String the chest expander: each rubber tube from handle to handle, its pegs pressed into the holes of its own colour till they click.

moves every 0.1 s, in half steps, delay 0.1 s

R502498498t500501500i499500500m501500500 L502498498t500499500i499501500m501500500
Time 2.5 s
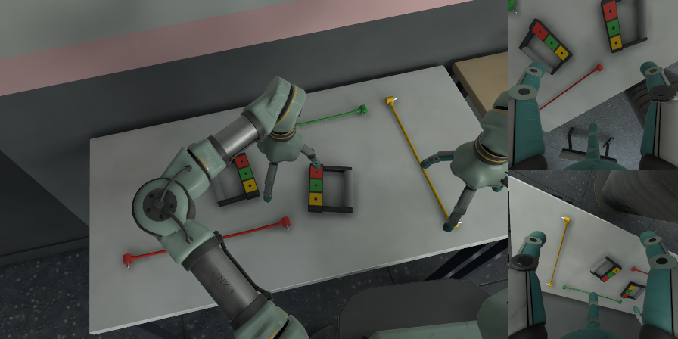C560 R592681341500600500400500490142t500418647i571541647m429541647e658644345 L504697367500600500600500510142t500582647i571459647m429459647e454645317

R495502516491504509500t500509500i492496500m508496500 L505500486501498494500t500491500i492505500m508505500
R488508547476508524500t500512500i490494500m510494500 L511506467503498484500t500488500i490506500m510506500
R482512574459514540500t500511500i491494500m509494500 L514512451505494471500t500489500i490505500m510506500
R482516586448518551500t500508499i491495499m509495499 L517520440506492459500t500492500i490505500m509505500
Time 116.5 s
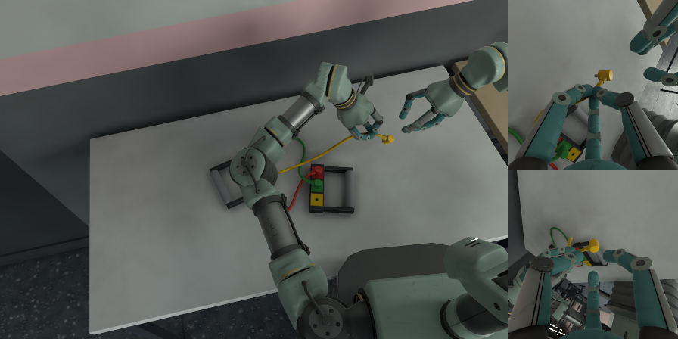C560 R590714409447584496539520410035t500474646i522513646m478513647e672684366 L567723409555583496582445487000t500506647i508497648m491496648e488694363

hold
hold
hold
hold
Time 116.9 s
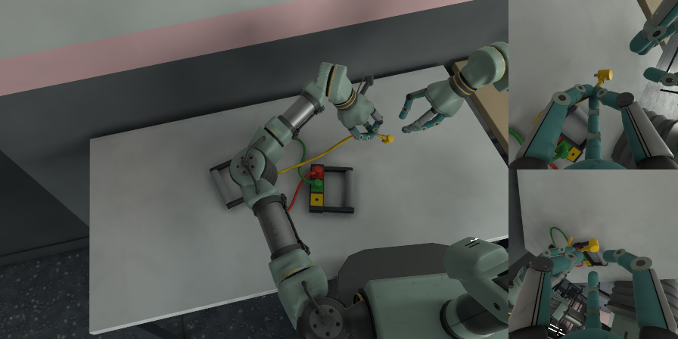C560 R590714409447584496539520410035t500474646i522513646m478513647e672684366 L567723409555583496582445487000t500506647i508497648m491496648e488694363

hold
hold
hold
hold
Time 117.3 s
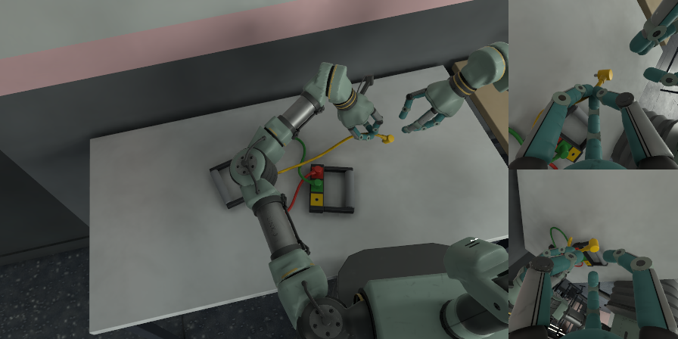C560 R590714409447584496539520410035t500474646i522513646m478513647e672684366 L567723409555583496582445487000t500506647i508497648m491496648e488694363

R484516483521514492500e508516497
R469536471541528484500
R457554468551534483500
R454560476549532486500
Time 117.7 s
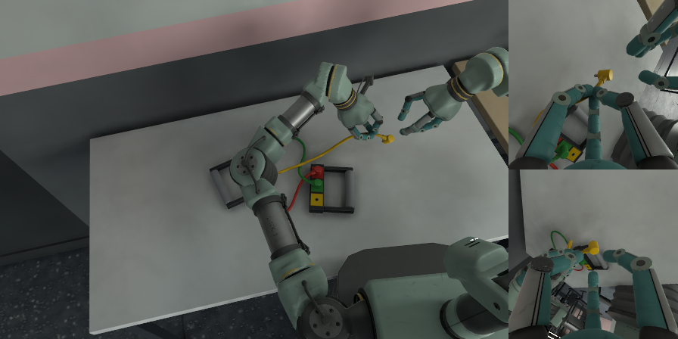C560 R589717408450586505535526410035t500474646i522513646m478513647e673685365 L567723409555583496582445487000t500506647i508497648m491496648e488694363

R457558490534522493500
R464550499t500504500i497498500m504498500
R476534504t500511500i490494500m511494500
Rt500511500i490494500
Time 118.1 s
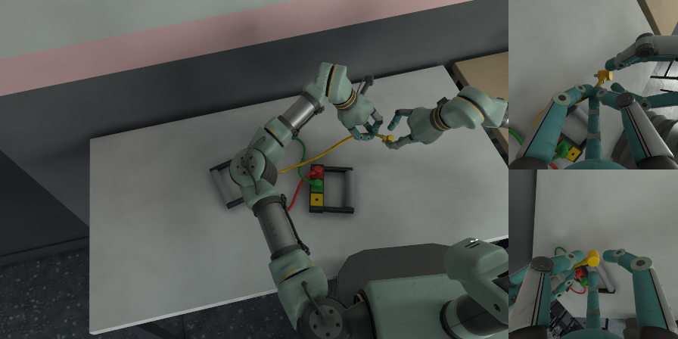C560 R582726406458585530525543413034t500475646i522512646m478513647e672689366 L567723409555583496582445487000t500506647i508497648m491496648e488694363

R496504498t500504499i496498498m505497498
Rt500513494i483491490m518489489
Rt500522487i473485480m528483478
Rt500525484i470483477m531482475
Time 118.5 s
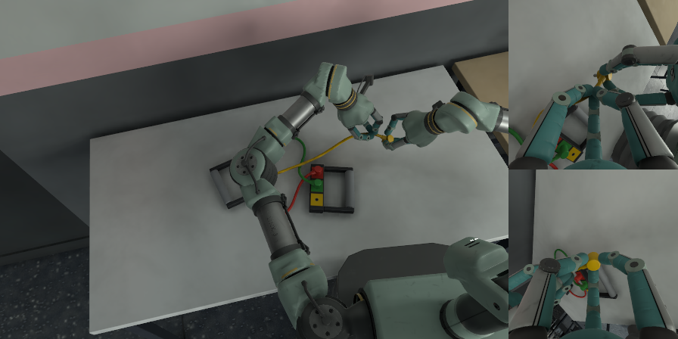C560 R581728407458585531524544413017t500483646i515508646m486509646e672690367 L567723409555583496582445487000t500506647i508497648m491496648e488694363

Rm531482475
Ri470483477m531481475
Rt500524485i470483476m532481474
Rt500525484i469482475m533480472
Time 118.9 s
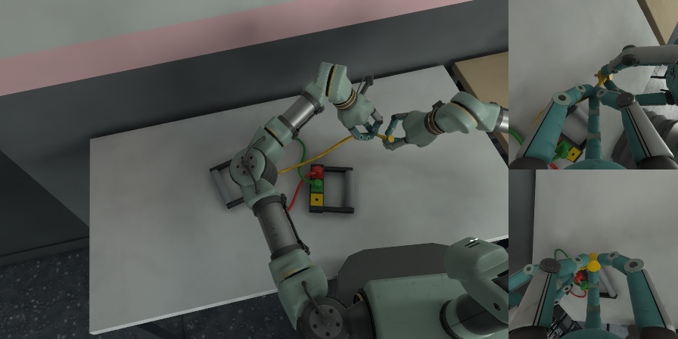C560 R581728407458585531524544413015t500485645i513508645m486508646e672690367 L567723409555583496582445487000t500506647i508497648m491496648e488694363

Ri468482474
Rt500526483i468481473m534479471
Rt500527482i467481472m535479469 Lm515507491
Ri466481471m535479468 Lt500494496i490504494m510504494
Rt500528481i466480470m536478467 Lt500503498i499499497m502499497
Ri465480469m536478466 Lt500509499i505496498m496496498
Rt500529479i465480468m537478465 Lt500511500i506495499m495495499
Ri464480467m537477464 Lt500508501i505495500
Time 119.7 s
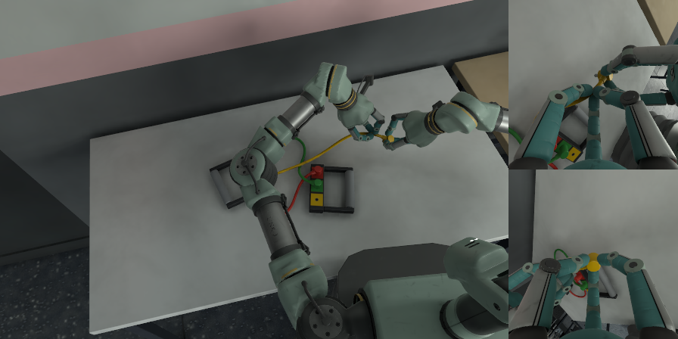C560 R581728407458585531524544413014t500485645i513508645m486508646e672690367 L567723409555583496582445487007t500511646i510495646m489495646e488694363

Rt500530479i464479467m538477464 Lt500503501
Rm538477463 Li501499500m499500500
R494496497 L496494496t500504500i504498500m496498500
R467490495496504496500 L480474498i503498500
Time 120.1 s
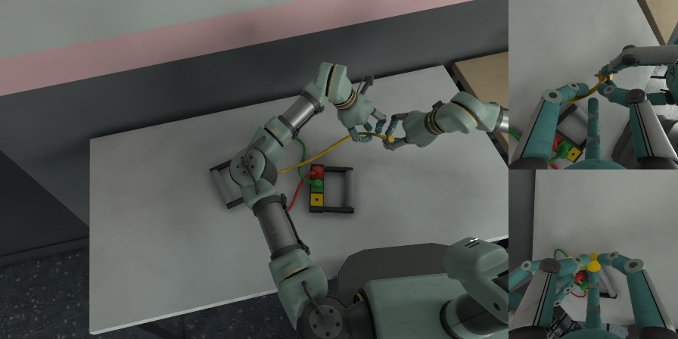C560 R581728407458585531524544413014t500486645i513508645m486509646e672690367 L567723409555583496582445487017t500516647i515492646m486492646e488694363

R433484490491510493500 L456450498
R396484477483526487500 L421426497
R372490461478542484500 L393414493
R361498444472556480500 L381418490
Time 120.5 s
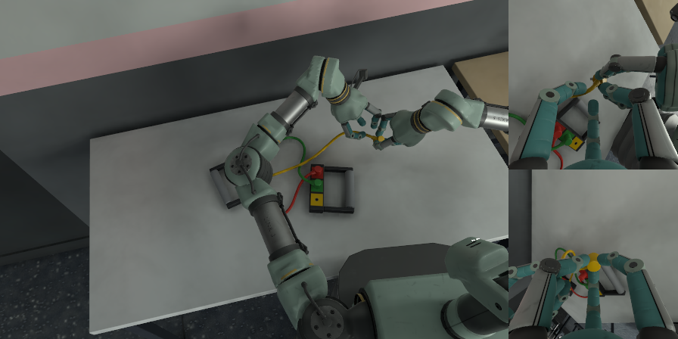C560 R571727405463588529519538409014t500486645i513508645m486509646e663687371 L560716409555583496583445487024t500520646i517490646m482490646e485691361

R361504432468560479500 L386428488
R366506419468544477500 L419450489
R374512411466522475500
R383516404468496475500
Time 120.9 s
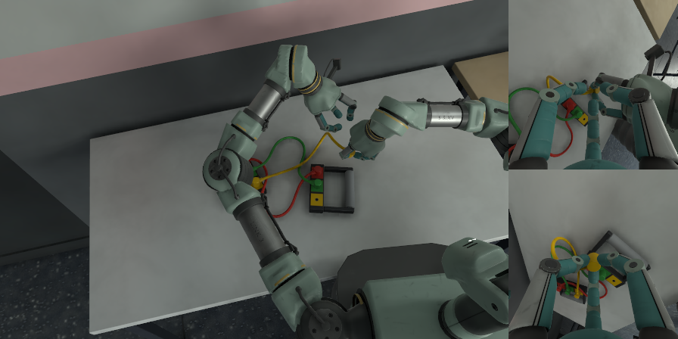C560 R550728395481596521496521402014t500486645i513508645m486509646e635680377 L543706408556583496582444487025t500520646i517490646m482490646e475683356

R393518401470478477500
R407520406474474480500
R420522413480480484500
R437526427485488487500
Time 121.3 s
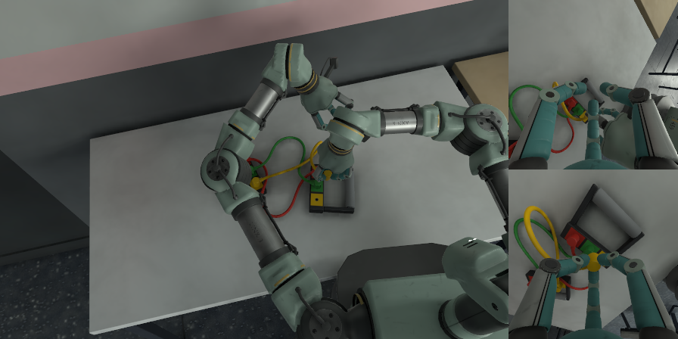C560 R534732380493600504506505400014t500486645i513508645m486509646e610678375 L542705408555583496582445487025t500520646i517490646m482490646e474682355

R455530444491496491500
R475522464
R488512481498500498500
hold
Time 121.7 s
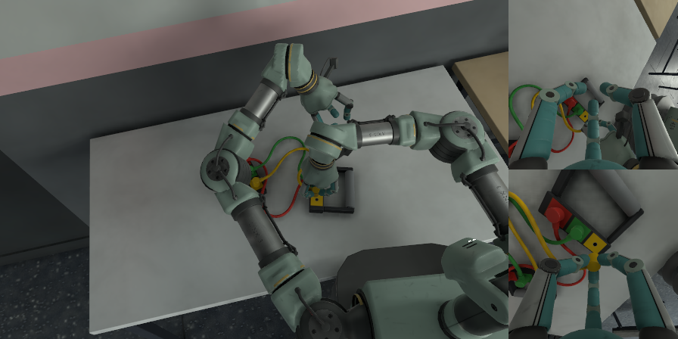C560 R527736372498600499509499400014t500486645i513508645m486509646e599679372 L542705408555583496582445487025t500520646i517490646m482490646e474682355

hold
hold
hold
hold
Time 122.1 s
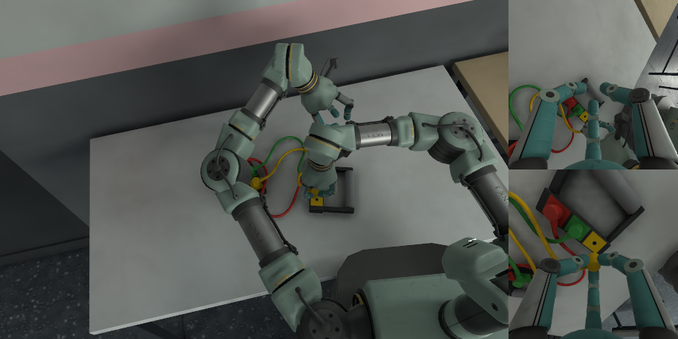C560 R526736371498600499510499400014t500486645i513508645m486509646e598680371 L542705408555583496582445487025t500520646i517490646m482490646e474682355

R504498498
R506498499 L504498498
L506498497
R506496499
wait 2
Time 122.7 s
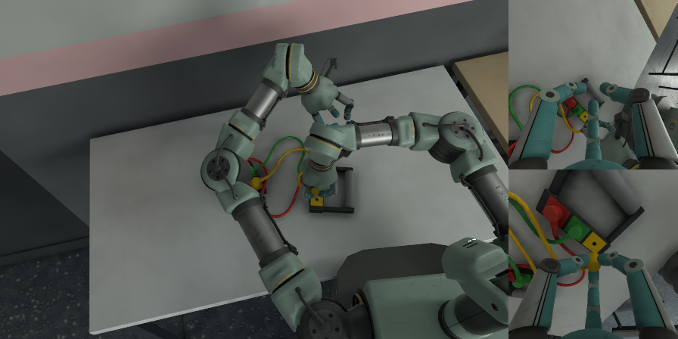C560 R527736371498600499510499400014t500486645i513508645m486509646e598680372 L542705408555583496582445487025t500520646i517490646m482490646e474682355

hold
R508512501500498500500i463480467m537476463
R514524505
R516532505502496498500
R514532503
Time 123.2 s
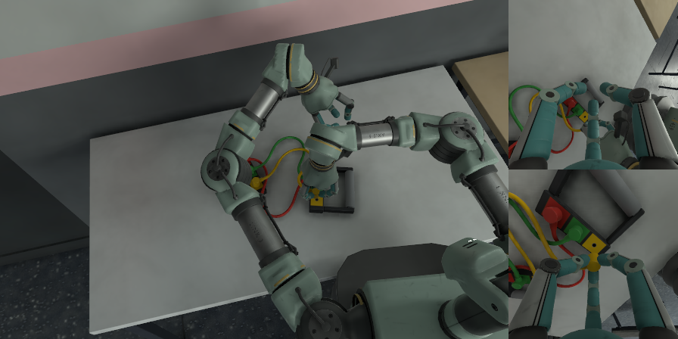C560 R527738372498600499510499401014t500486645i513508645m486508646e599681372 L542705408555583496582445487025t500520646i517490646m482490646e474682355

R508524499
R504518498
R502512498
R502512498
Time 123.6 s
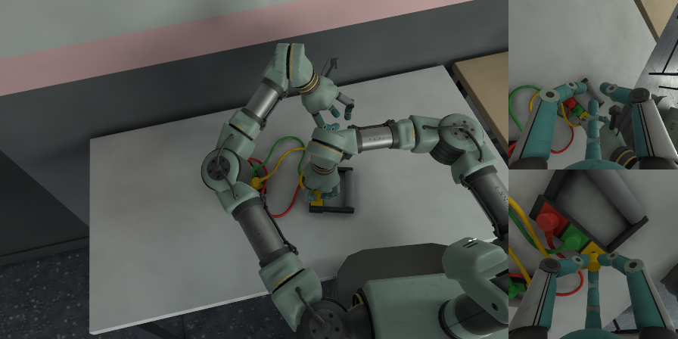C560 R529742372499600499511500401014t500486645i513508645m486508646e600683373 L543705408555583496582445487025t500520646i517490646m482490646e474682355

R504512498
R504516498
R504522498
R504530498
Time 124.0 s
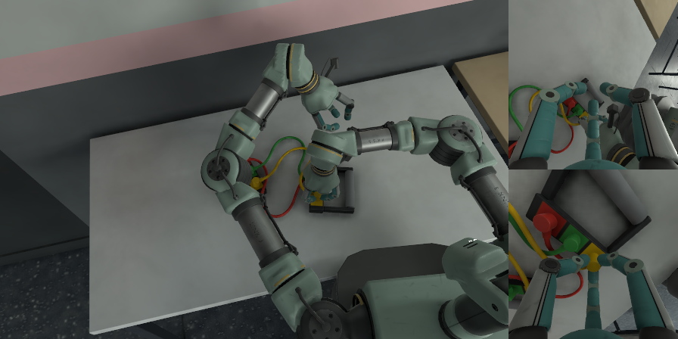C560 R529744372499600500512500401014t500486645i513508645m486508646e600684373 L543705408555583496582445487025t500520646i517490646m482490646e474682355

R504534498
R504536498
R504536498i464478466m538478464
hold
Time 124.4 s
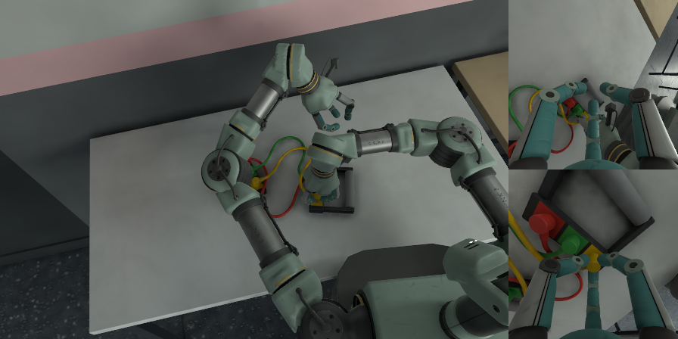C560 R529746372498600500512500401014t500486644i512508644m486508645e600686373 L543705408555583496582445487025t500520646i517490646m482490646e474682356

hold
hold
R504512498t500516492i479488487m522487486
R504500498500500500500t500500501i499500500m501500500
R504498498t500499500i501500500m499500500
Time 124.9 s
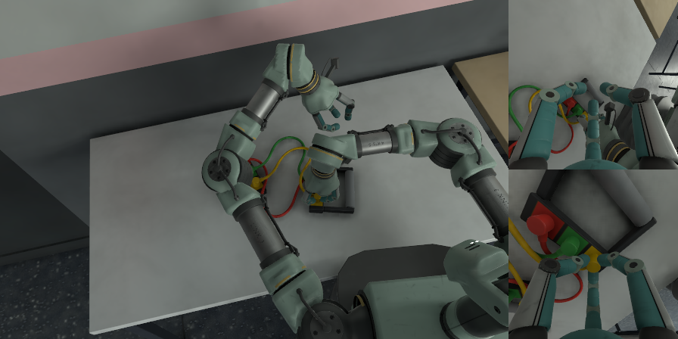C560 R529747372498600500511500401014t500486644i513508644m486508645e600687373 L543705408555583496582445487025t500520646i517490646m482490646e474682356

Rt500498500i502501500m499501500
Rt500497499i502501500m498501500
Rt500494500i505502500m496503500
R502492496t500492501i506503501m494503500
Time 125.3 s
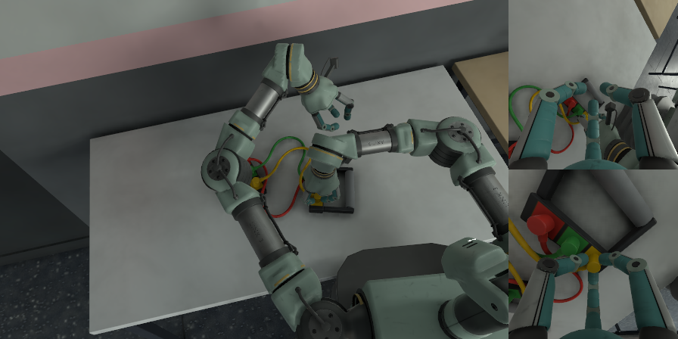C560 R529747372498600500511500401020t500483645i515510645m483510646e600686373 L542705408555583496582445487025t500520646i517490646m482490646e474682356

R502482496t500494502m496502501
R505458493t500495502
R509432489i502501501
R520404478
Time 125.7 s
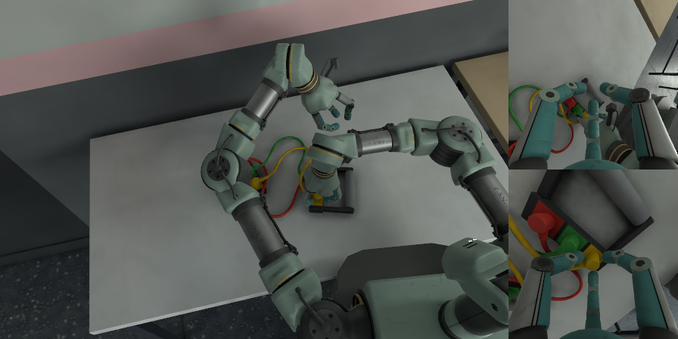C560 R529745372498600500511500401033t500475646i521512646m478512646e600685373 L542705408555583496582445487025t500520646i517490646m482490646e474682355

R531390463
R542386450e532434497
R547392440
R549406439
